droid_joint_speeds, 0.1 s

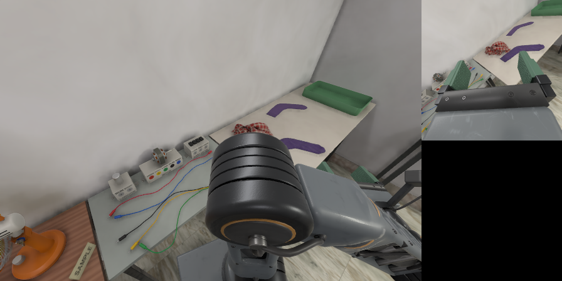R joints 117 -19 146 84 91 61, 133 -271 382, 93 -37 -7, -38 -92 -14, 94. Torso joints 476. Base. Camera 18 137 729, 68 -26 -68, -36 -93 0

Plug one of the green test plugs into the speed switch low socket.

[0.00, 0.00, 0.00, 0.00, 0.00, 0.00, 0.00, 0.000, 0.000, 0.000, 0.36]
